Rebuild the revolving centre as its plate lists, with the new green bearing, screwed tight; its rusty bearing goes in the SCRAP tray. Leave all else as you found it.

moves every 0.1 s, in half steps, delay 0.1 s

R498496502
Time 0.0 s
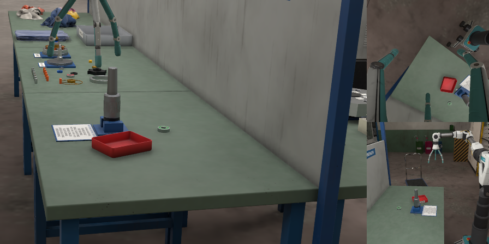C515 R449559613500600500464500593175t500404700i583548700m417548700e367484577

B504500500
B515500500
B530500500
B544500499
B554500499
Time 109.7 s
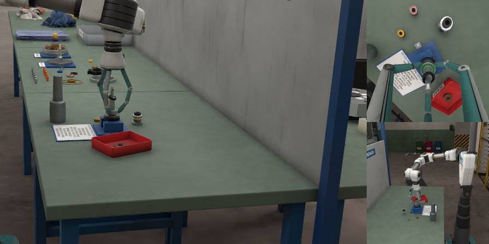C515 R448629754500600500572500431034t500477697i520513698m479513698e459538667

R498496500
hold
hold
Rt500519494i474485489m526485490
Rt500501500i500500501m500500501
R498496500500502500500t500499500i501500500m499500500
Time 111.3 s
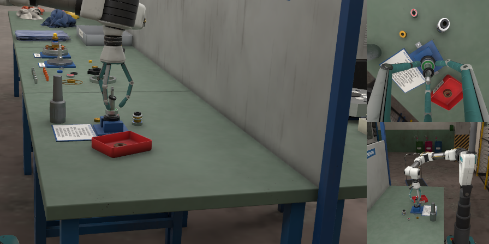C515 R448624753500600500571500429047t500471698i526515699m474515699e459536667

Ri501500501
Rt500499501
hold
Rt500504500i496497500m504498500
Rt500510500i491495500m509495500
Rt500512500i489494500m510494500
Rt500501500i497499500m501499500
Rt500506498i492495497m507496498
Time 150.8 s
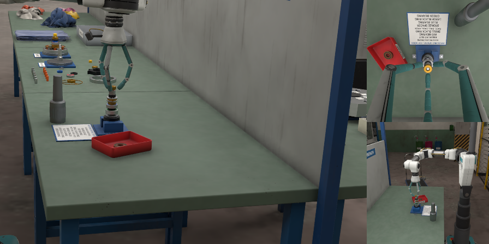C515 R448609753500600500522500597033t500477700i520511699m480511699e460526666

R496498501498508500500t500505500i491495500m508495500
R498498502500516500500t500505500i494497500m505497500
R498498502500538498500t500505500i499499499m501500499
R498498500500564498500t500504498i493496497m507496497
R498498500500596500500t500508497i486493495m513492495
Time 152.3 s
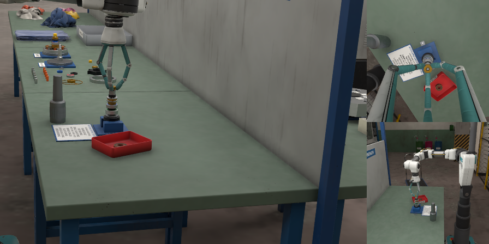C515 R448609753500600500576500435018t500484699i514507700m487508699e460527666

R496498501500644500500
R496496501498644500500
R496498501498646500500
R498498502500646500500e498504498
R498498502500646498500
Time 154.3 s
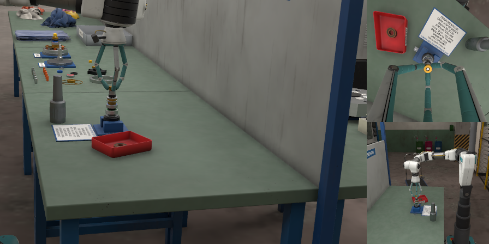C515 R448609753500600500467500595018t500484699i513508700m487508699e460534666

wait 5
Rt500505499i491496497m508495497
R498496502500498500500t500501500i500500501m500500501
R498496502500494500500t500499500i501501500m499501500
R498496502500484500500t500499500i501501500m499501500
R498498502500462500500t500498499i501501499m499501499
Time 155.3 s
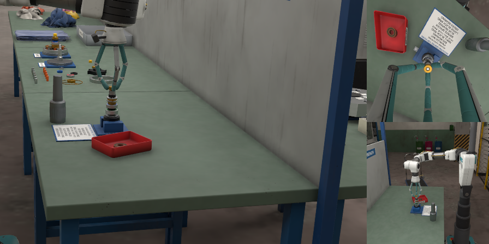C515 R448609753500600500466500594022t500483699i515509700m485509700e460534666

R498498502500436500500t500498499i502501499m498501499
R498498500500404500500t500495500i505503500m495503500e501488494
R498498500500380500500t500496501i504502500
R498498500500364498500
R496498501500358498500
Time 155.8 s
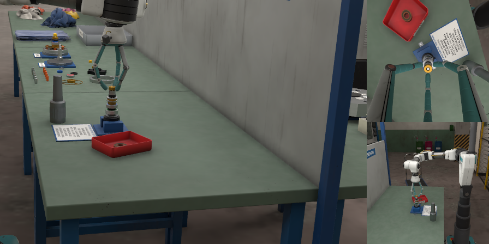C515 R448609753500600500419500559033t500477699i520511700m480511700e460532666

R496498501500356500500
R498498502500356500500
R498498502500356500500
R498498502500356500500
R496498501500354500500e501490494
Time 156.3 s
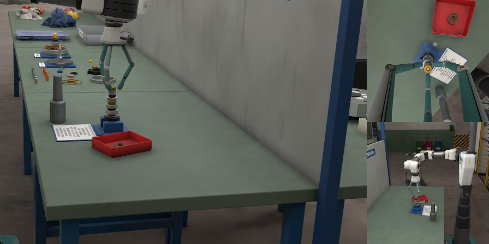C515 R448609753500600500408500461033t500477699i520511700m480512700e460531666

R496498501500354500500
R498498502500354500500
R498498500500356500500
R498498500500356500500
R498498500500356500500
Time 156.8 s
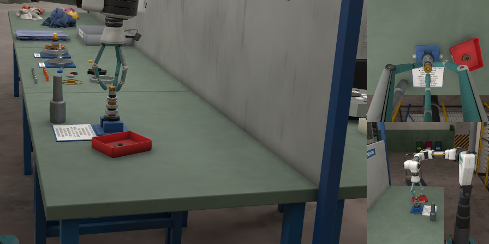C515 R448609753500600500487500401033t500477699i520511700m480512700e460529666

R498498502500354500500
R498498502500354500500e501492496
R498498502500354500500
R498498502500356500500
R496498501500356500500
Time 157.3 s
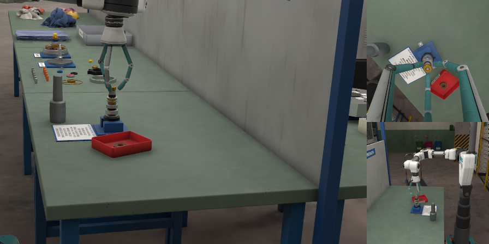C515 R448609753500600500579500439033t500477699i520511700m480512700e460528666

R496496501500356500500
R496496501500354500500
R498498502500354500500
R498498502500354500500e501492496
R498498502500356500500
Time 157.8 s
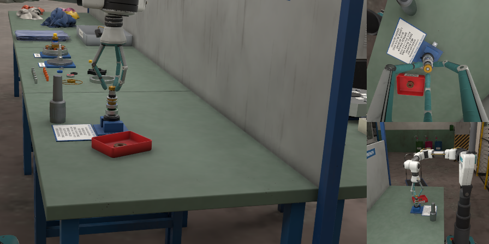C515 R448609753500600500596500528033t500477699i520511700m480512700e460527666

R498498500500356500500
R498498500500362500500
R498498500500402500500
R498498502500446500500
hold
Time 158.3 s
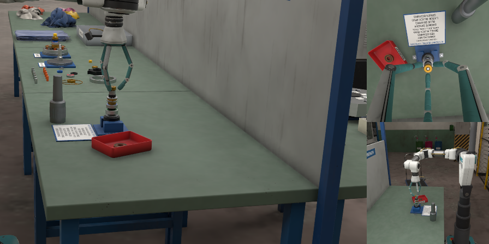C515 R448609753500600500527500596033t500477699i520511700m480512700e460526666

hold
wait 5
R496500501
hold
hold
Rt500505500i495497500m505497500
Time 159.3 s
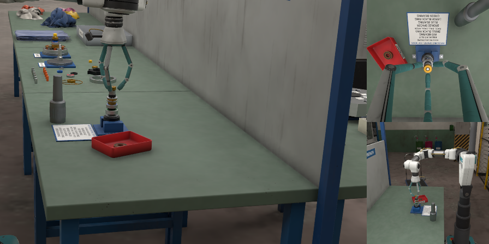C515 R448609753500600500522500597033t500477699i520511700m480512700e460526666

R498498500500502500500t500510500m509495500
R498498500500508500500t500505500i495497500m505497500
R498498500500516500500t500501500i495497500m504497500
R498498502500538500500t500504499i495497498m506496498
R498498502498564500500t500512496i487493495m514491494
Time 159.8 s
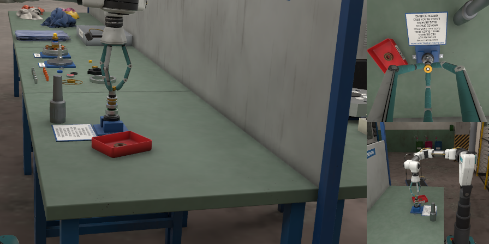C515 R448609753500600500528500596021t500483700i515508700m486509700e460526666

R498498502498596500500t500515495i483491493m518489492
R498498502500620500500e500498500
R498498502500636498500m516489493
R498498502500642498500t500514495i483491493m517488493
R498498502500644500500t500516494i480489491m520487491
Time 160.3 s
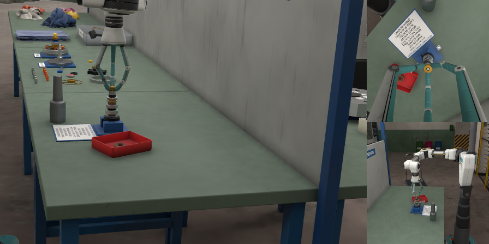C515 R448609753500600500586500551018t500485699i514507699m487508699e460526666

R498498502500644500500t500518493i478488490m522486490
R498498502500644500500t500519493i477488490m524485489
R498498502500646500500
R498498502500646500500
R498498500500646500500
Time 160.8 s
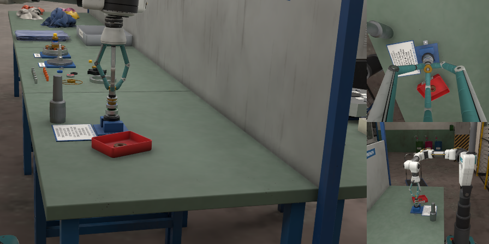C515 R448610753500600500587500452017t500485699i513508699m487508699e460527666

R498498500500644500500
R498498500500644498500e499502494
R498498502500644498500
R498498502498646500500
R498498502500646500500
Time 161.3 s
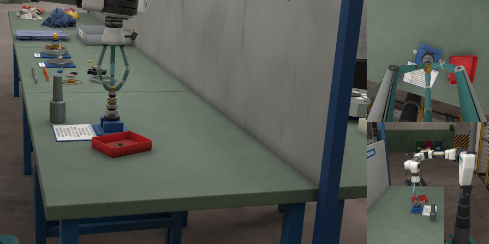C515 R448610753500600500503500400017t500485699i513508699m487508699e460529666

R498498500500646500500
R498498500500644500500e499506496
R498498500500644500500
R498498500500646500500
R496498499500646500500
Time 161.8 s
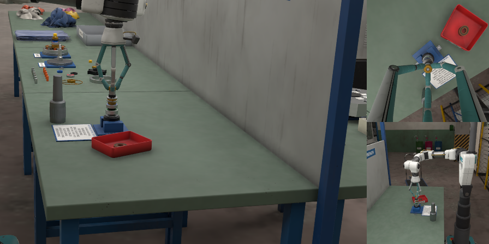C515 R448610753500600500421500439017t500485698i513508699m487508699e460530666

R496498501500646500500
R498498502498644500500e500508498
R498498502498644500500
R498498502500644500500
R496498501500646500500t500512496i484491494m516487493
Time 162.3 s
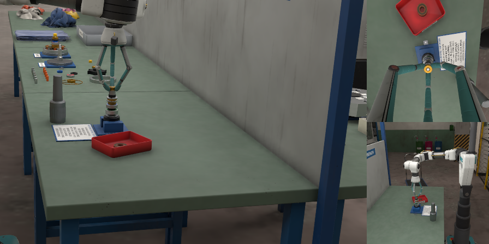C515 R448610753500600500412500547017t500485698i514507699m488509699e460532666

R496498499500638500500i483493494m514486493e499508494
R496498499500600500500m513485493
R498498502500482500500t500514496i479497493m513481493
Ri478500494m511478493
Ri478501493m512478492
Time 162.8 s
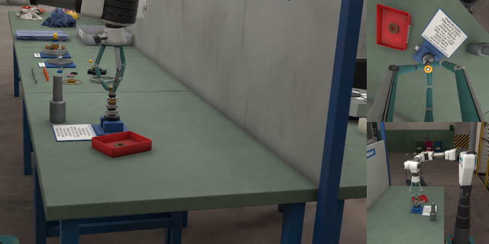C515 R448610753500600500450500587018t500485699i516503699m490511699e460533665

hold
hold
Rt500511497i485497496m512487495
R498498502500498500500t500504499i495499499m504495499
R498498502500494500500t500499500i501500500m499500500
R498498502500484500500t500499500i501501500m499500500
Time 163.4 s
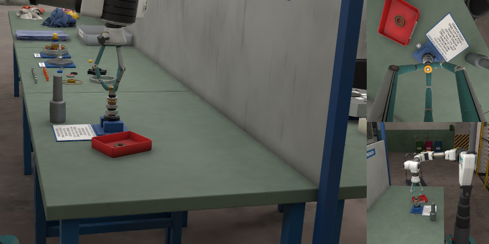C515 R448610753500600500439500579019t500484699i515505699m488510700e460533665

R498498502500462500500t500498500i501501500m498500500
R496498501500440500500t500498500i501502500m498501500
R496498501500418500500t500495500i504503500m495502500
R496498501500404498500i503504500m495501500
R498498502500396498500
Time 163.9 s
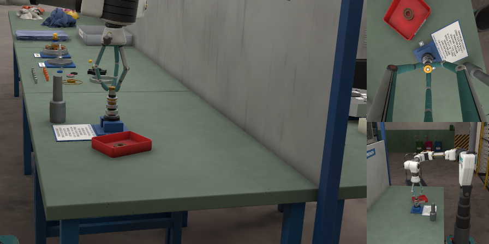C515 R448610753499600500418499558027t500480699i518508699m484512700e460533665

R498498500500394498500t500499500
R498498500500394500500i500501500
R498498500500400500500
R498498502500428500500
hold
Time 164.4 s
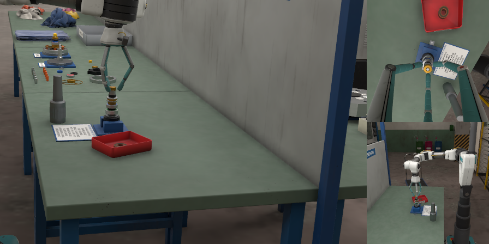C515 R448610753500600500401500487033t500477699i520511699m481512700e460532665

hold
hold
hold
hold
Rt500505500i495498500m505496499
Rt500510500i491495500
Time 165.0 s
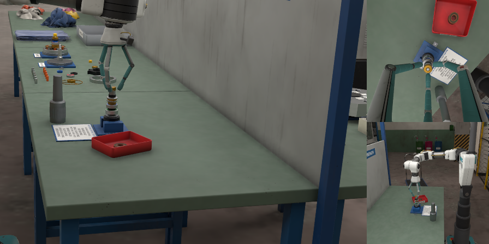C515 R448610753500600500405500470032t500477699i520511699m481512700e460532665

Rt500504500i496498500
Rm504498500
Rt500502499i497498499m501499500
Rt500510498i488493496m509494497
Rt500515495i481489493m516490493
Rm517490493
R496498501500502500500
R496498501500508500500i482490493
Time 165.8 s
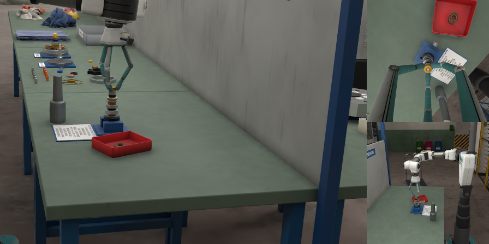C515 R448610753500600500405500470018t500485699i514508699m486508699e460532665

R496498501500516500500m515490494
R496498499500528500500
R496498499498536500500t500514495i480491492m516489493
R498498500498542500500t500516495i477490491m518488492
R498498502500538500500t500518494i475490490m520485491
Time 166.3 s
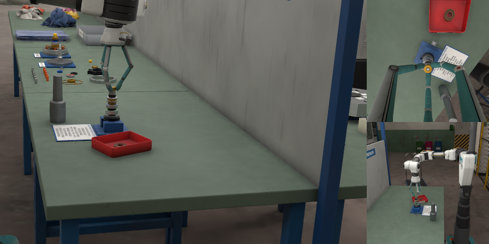C515 R448610753500600500401500483018t500484699i514506699m487509699e460532665

R498498502500530498500t500519493i473491489m520483490
R496498501500522498500i472492489m519481490
R496498501500518500500i471494489
R496498501500516500500
R498498502500496500500i470495489m519481490
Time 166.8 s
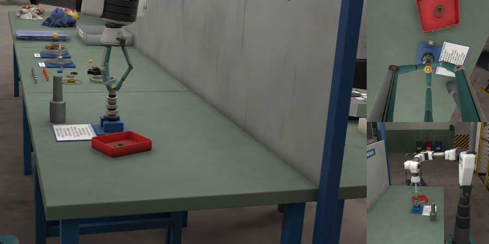C515 R448610753500600500400500504018t500486698i515504699m488510699e460532666

hold
Rt500518494m518480491
hold
hold
R498498502500502500500t500511497i482496494m511488495
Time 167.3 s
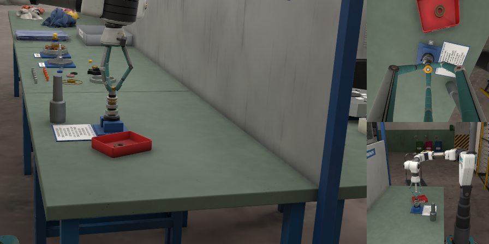C515 R448610753500600500400500502018t500486698i514507699m488510699e460533666

Rt500502499i497499499m502498499
R498496502500504500500t500499500i501500500m499500500
Rt500499500i500501500m498500500
R498496500500504500500t500498500i500502500m498500500
R498494502500498500500t500498500i501502500m498501500
R496476501500470500500t500492500i506505500m494503500
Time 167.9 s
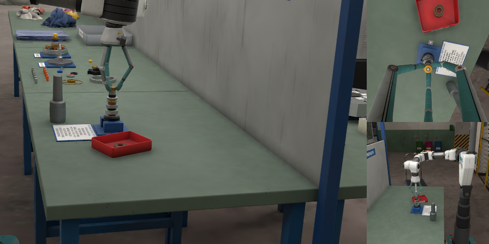C515 R448610753500600500400500504023t500483699i517508700m485511699e460533666

R493456503500436500500t500487501i511507500m488505501
R470440514500410500500t500483501i513509500m485507501
R441440525500400500500t500484500i513509500m485507500
R411456541500398498500t500490500
R389476552498398498500
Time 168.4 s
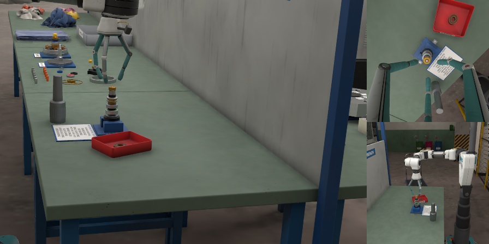C515 R443600756500600500411500455065t500461699i533519700m467520700e460528668

R376492556498398500500
R372496557500396500500
R372498557500396502500
R372498555500396500500
R376498554500398500500
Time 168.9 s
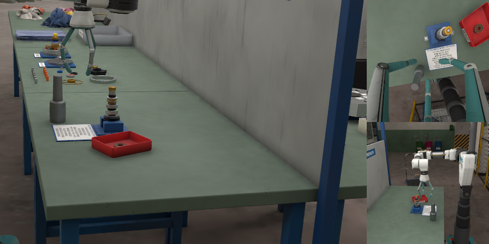C515 R418599767500600500465500406070t500459700i536521700m464521699e459527687

R387500549500398500500
R411502539500398502500
R439504527500402502500
R465504515502430502500
hold
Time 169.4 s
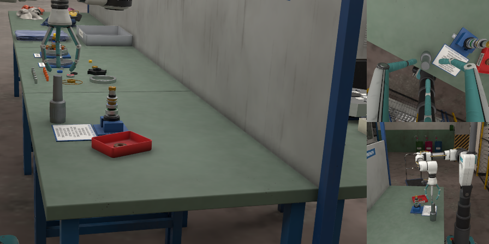C515 R399599776500600499536499407070t500459700i536521700m464521699e453527705

R491502503
hold
hold
hold
R496518499
R496542497
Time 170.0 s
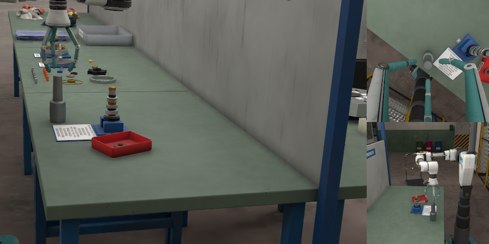C515 R398600776500600500545500411070t500459700i536521700m464521699e453528706

R496572497
R498592500
R498604502
R498606502
R498600502
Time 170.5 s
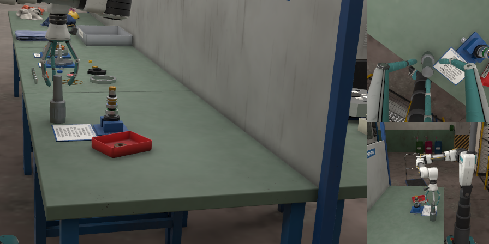C515 R398614776499600500545500411070t500459700i536521700m464521699e452535706

R498590500
R496570499
R496550501
R498528502
hold
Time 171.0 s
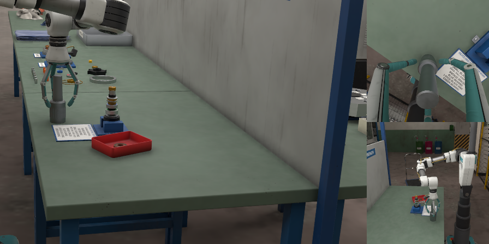C515 R398632776499600500545500411070t500459700i536521700m464521699e450545706

hold
hold
hold
Rt500506500i495497500m505497500
Rt500511500i490494500m509494500
Rt500512500i489494500m510494500
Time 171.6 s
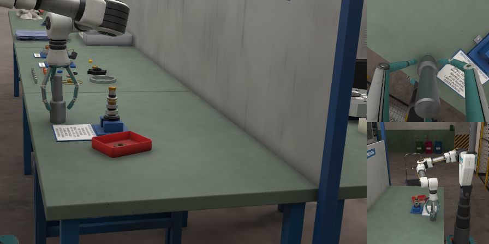C515 R398634776499600500545500411063t500463700i533519700m467519699e450546706

Rt500505499i494496499m506496499
Rt500520494i476486491m523486492
R498498500t500536487i456474480m543475481
Rt500546481i445468470m554469471
hold
R498486500500496498500t500544482
R498468500500488498500t500543483i446467470
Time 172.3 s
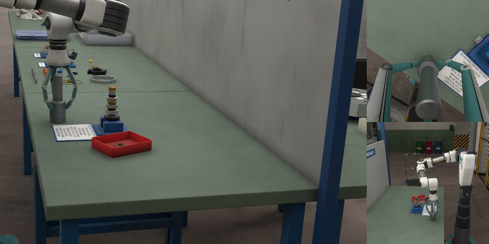C515 R398634776499600500545500411046t500471698i526516699m474516699e450546706

R498436500500476500500m554468471
R496400501500466500500
R496368501500458500500
R496354501498454500500
R498348502498452500500
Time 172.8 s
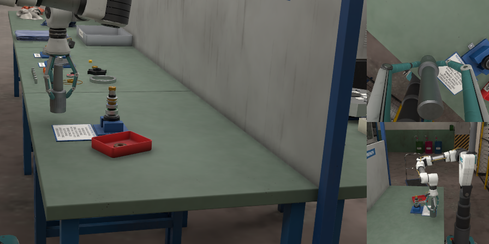C515 R398621776500600500560500420046t500472698i526517699m474516699e452538706

R498350502498452500500
R513360494500452500500
R539376482500452500500
R572408465500452500500
R600444453500452500500
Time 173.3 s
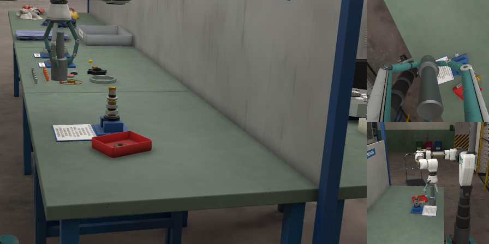C515 R400593775500600500584500445046t500472698i526516699m474516699e454521704

R618472445500452500500
R624486442500452500500
R626492442500450500500
R624494442498450498500e514500395
R622494446498452498500e506498406
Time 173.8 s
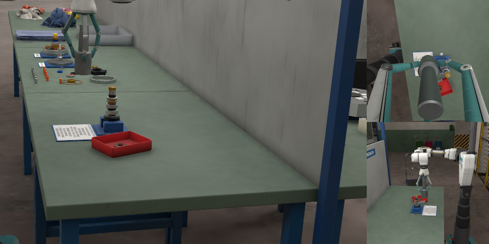C515 R424587764499600500597501477046t500472698i526516699m474516699e459520683

R615496449498452498500e503498417
R595500460500452498500t500542484i446465470m554468470e500502431
R561516471500450500500e499512453
R530520486500458500500e500514474
R511512496e500508488
